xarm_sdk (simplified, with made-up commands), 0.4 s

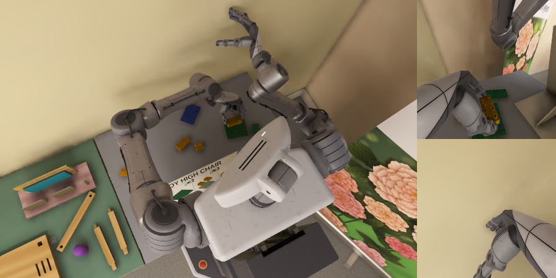R 592 -204 476, 74 67 -2, 67 -74 7, 104, tips 9 -10 133, 25 112 135, 7 113 135, -11 113 131. L 406 -185 103, -55 6 -84, 10 100 0, 39, tips 12 -11 134, 16 -84 135, 7 -49 68, -11 -46 60. Base. Camera 16 186 1335, 28 -18 -94, -45 -89 4
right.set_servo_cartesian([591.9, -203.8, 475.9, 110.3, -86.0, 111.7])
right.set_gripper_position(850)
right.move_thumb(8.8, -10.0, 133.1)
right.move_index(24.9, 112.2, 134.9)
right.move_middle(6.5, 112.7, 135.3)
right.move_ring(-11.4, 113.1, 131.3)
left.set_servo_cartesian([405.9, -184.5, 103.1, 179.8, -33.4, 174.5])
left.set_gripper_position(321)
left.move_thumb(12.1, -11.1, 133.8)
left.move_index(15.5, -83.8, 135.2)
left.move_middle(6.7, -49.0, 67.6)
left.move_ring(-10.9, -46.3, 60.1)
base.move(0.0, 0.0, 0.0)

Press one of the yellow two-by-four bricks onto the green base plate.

right.set_servo_cartesian([591.9, -204.6, 475.7, 109.2, -85.9, 112.9])
left.set_servo_cartesian([426.1, -224.5, 48.3, 180.2, -32.8, 165.6])
left.set_gripper_position(198)
left.move_thumb(10.1, -53.1, 122.8)
left.move_index(21.3, -43.0, 122.1)
left.move_middle(6.7, -48.6, 67.8)
left.move_ring(-10.8, -45.8, 60.3)
base.move(-0.2, 0.0, 0.0)
